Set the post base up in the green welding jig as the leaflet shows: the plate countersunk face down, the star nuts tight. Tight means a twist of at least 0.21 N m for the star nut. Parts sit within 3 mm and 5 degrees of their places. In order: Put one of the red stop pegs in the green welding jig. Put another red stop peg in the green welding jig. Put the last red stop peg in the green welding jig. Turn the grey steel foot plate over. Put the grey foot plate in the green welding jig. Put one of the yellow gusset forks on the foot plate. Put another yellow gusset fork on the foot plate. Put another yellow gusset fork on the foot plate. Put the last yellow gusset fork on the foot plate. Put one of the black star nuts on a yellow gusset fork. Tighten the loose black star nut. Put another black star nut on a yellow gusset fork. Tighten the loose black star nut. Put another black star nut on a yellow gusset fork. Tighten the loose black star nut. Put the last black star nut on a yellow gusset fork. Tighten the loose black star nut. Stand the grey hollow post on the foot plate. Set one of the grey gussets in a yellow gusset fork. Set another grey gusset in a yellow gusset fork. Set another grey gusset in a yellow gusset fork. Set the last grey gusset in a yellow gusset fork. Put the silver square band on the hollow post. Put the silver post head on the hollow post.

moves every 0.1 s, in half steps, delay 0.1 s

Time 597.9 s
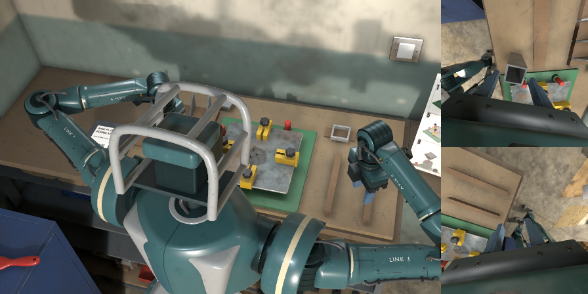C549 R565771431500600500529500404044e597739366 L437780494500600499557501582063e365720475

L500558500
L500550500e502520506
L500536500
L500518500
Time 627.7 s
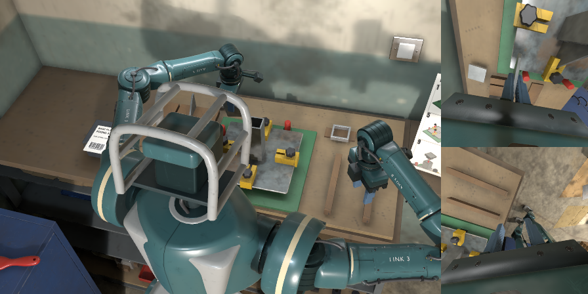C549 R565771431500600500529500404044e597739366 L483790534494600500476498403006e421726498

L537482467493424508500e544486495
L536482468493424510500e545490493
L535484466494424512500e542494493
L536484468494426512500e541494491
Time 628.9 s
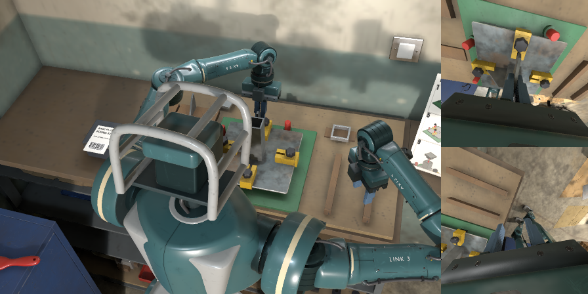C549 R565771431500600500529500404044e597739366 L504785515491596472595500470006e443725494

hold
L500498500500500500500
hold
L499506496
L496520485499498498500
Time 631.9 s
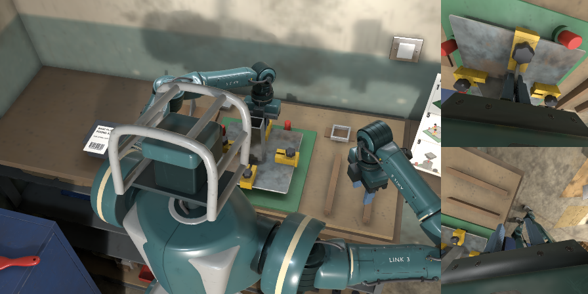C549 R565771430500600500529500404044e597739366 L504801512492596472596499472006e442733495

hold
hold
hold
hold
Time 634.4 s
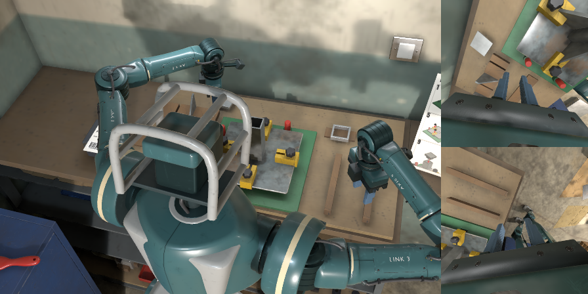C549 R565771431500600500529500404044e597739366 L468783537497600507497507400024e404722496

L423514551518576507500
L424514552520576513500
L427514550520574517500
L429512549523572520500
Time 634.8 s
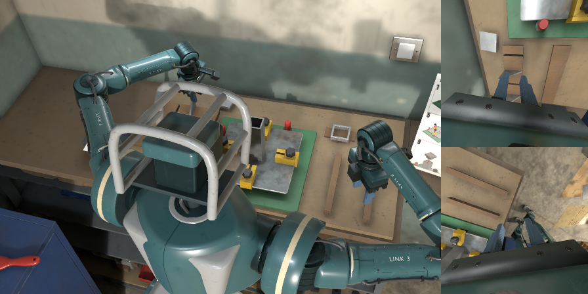C549 R565771431500600500529500404044e597739366 L453786547502598519450517415024e390724492

L431512548523572520500
L432512546523572520500
L432512546523570520500
L432512546524572519500
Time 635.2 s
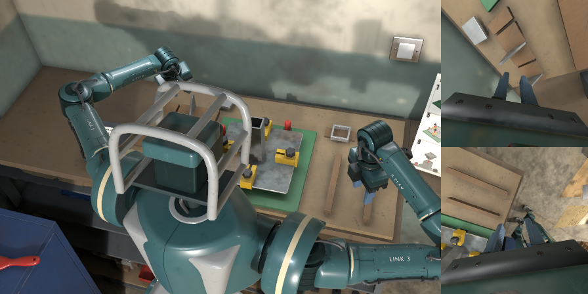C549 R565771431500600500529500404044e597739366 L436789558503593536409517464024e380727488

L432518546524570519500
L433526544523566520500
L451534532516550515500
L473538518509528508500e495508494
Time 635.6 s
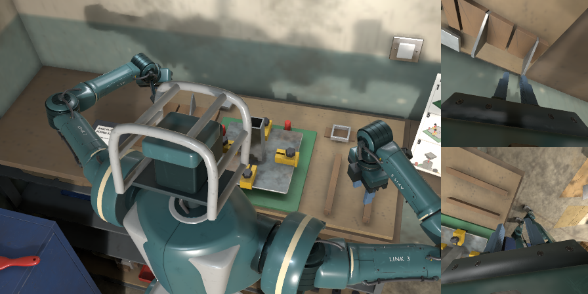C549 R565771431500600500529500404044e597739366 L422793568513587548401506516024e372731482

L490526507505512504500
hold
L499502498
hold
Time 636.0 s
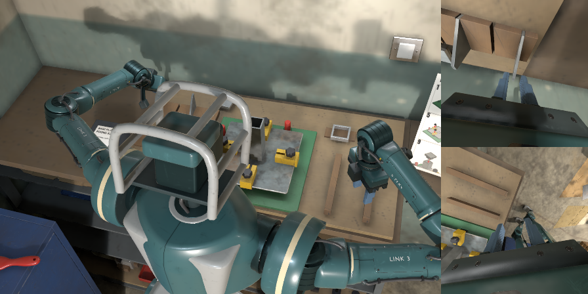C549 R565771431500600500529500404044e597739366 L418798571516585550404501529024e371732482

L500502500
L503512500
L504528502
L503542500
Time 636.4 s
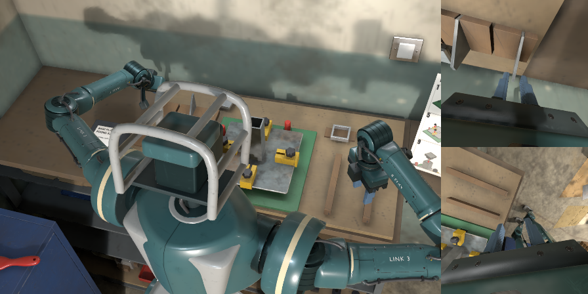C549 R565771431500600500529500404044e597739366 L418799571516585550404501529024e371732482

L502546499
L502542499
L500530500
L500516500
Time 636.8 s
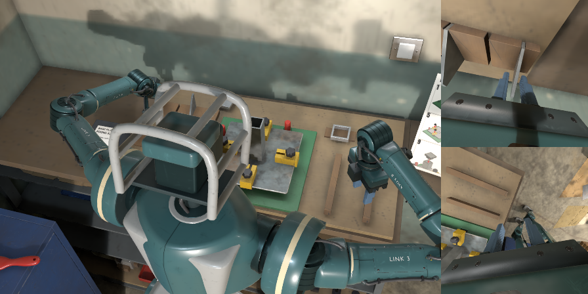C549 R565771431500600500529500404044e597739366 L419808571516585550404501529024e373735483

L499506498
hold
L500500500
L500500500500500500476
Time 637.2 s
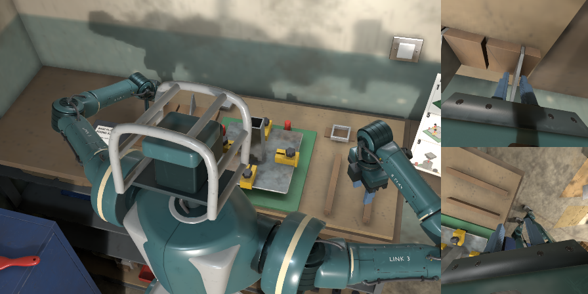C549 R565771431500600500529500404044e597739366 L418811571516585550404501529024e373736484

hold
L500500500
hold
hold
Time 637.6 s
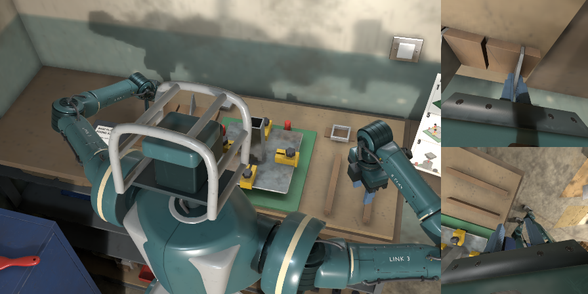C549 R565771431500600500529500404044e597739366 L418811571516585550404501529006e373736484

hold
hold
L500484500
L500464500
L507436492
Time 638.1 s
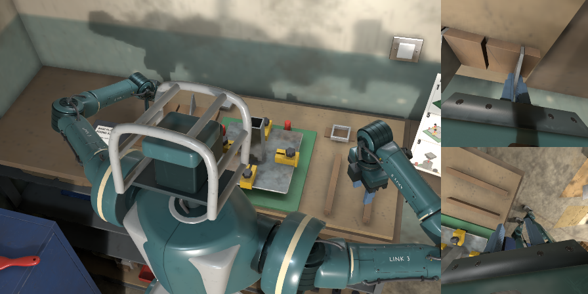C549 R565771431500600500529500404044e597739366 L418810571516585550404501529006e373735484

L517416480
L536422458e480474483
L553444437
L563466424
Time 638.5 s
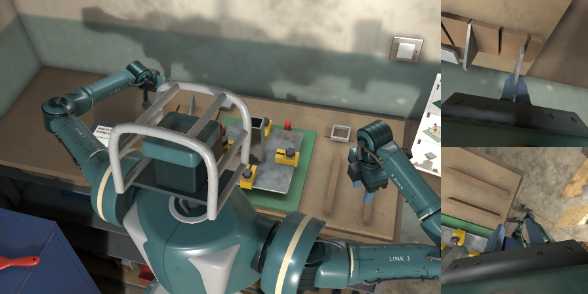C549 R565771431500600500529500404044e597738366 L422795566516585550404501529006e369731480

L570480420
L568486418
L570486417
L570486417e513490510
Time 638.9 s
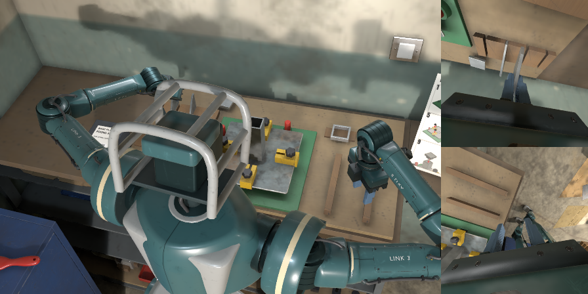C549 R565771431500600500529500404044e597738366 L434790551515585550404500529006e367730479

L570488417e523484517
L568488418
L567486416
L569486415
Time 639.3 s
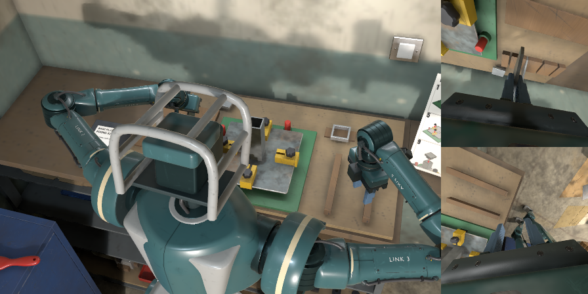C549 R565771431500600500529500404044e597739366 L449787533515585550404500529006e372727482

L570488417
L570490417
L570488417499500498500
L567488416e585480533
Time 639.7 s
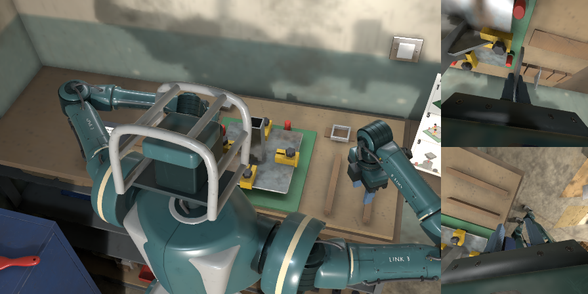C549 R565771431500600500529500404044e597739366 L466784513515585551404500529006e384725489

L568488418e600478530
L568488418e607482525
L568490418498500501500e613486517
L572500436e608492511
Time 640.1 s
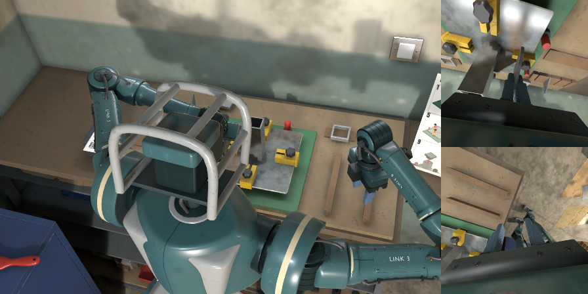C549 R565771431500600500529500404044e597739366 L481781495515585551404500528006e404721496

L573512460
L554522495
L529524521
L508516524
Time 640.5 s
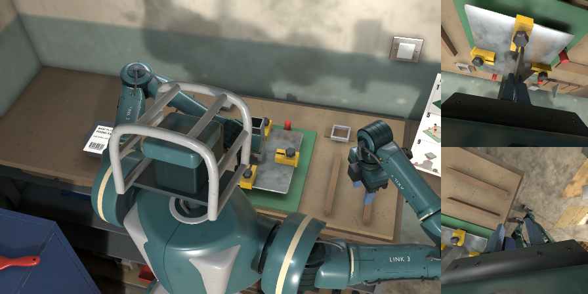C549 R565771431500600500529500404044e597739366 L495783487514585551404499528006e424721497

hold
hold
L500500500
hold
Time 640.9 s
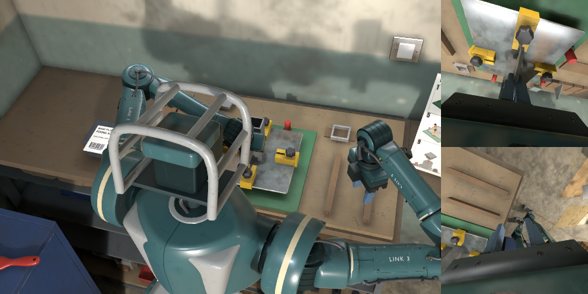C549 R565771431500600500529500404044e597739366 L496786490515585550404500528006e424722497

L503504508
L505512516503498500500
L504522515
L503530508
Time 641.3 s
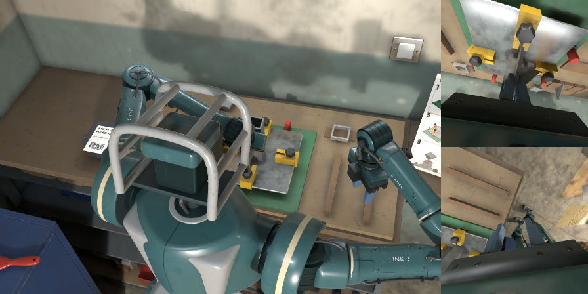C549 R565771431500600500529500404044e597739366 L496786491515585551404500528006e424723498

L502528503
L500522500
L500510497
hold
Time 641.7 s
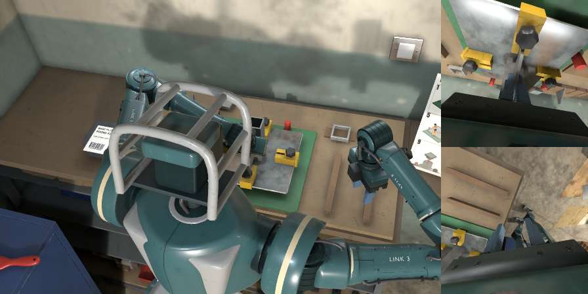C549 R565771431500600500529500404044e597739366 L497793493514584552404499527006e425727498

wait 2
L500500500
hold
L498502501
L498506501
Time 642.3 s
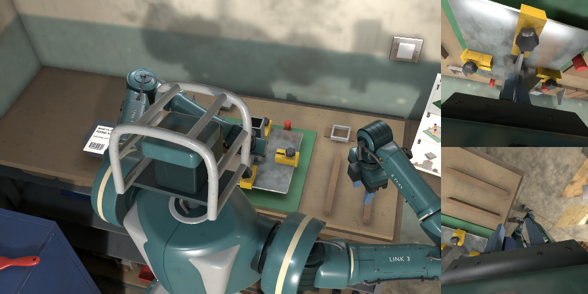C549 R565771431500600500529500404044e597739366 L497793492514584552404499528006e425727498

L500510500
L500512500
L500510500
L499510498
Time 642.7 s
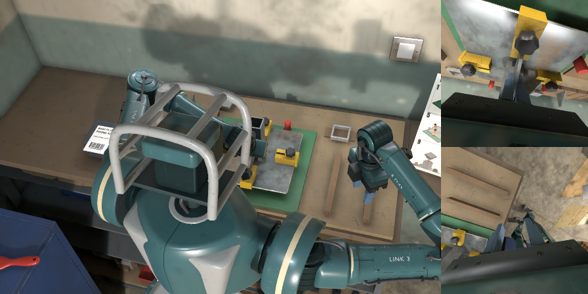C549 R565771431500600500529500404044e597739366 L497796493514584552404499528006e425728498

L499510498
L500510500
L500510500
L500512500
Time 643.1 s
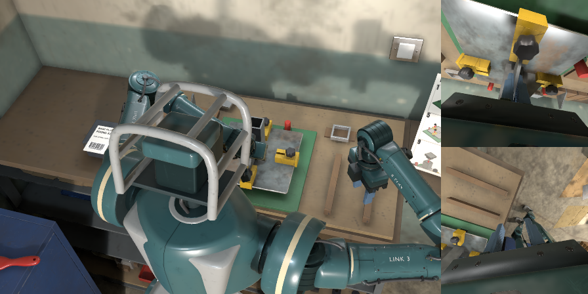C549 R565771431500600500529500404044e597739366 L497798493514584552404499527006e426729498

L500512500
L500510500
L500510500
L500510500
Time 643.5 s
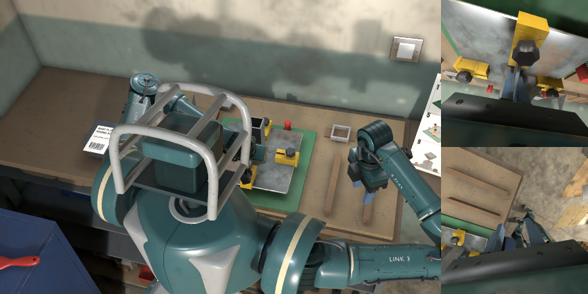C549 R565771431500600500529500404044e597739366 L497801493514584552404499528006e426731498

L500514500
L500500500500500500500
hold
hold
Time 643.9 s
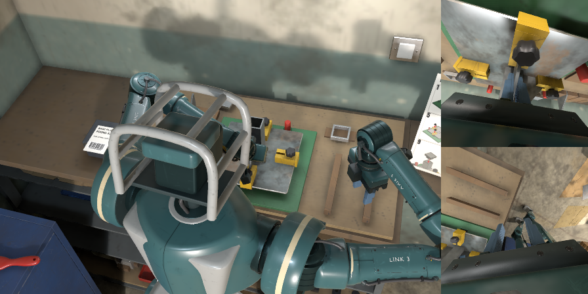C549 R565771430500600500529500404044e597739366 L497801492514585551404499528006e426731498

hold
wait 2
L500500500500500500518
hold
hold
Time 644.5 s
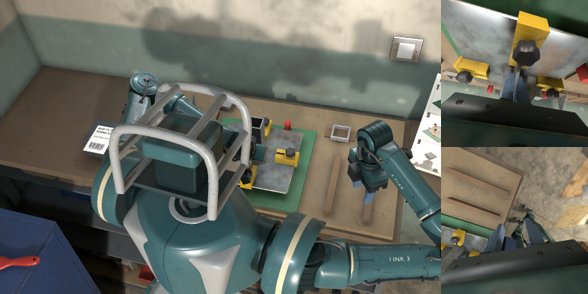C549 R565771431500600500529500404044e597739366 L497801493514585551404499528009e426731498

hold
hold
L498486494
L495466486
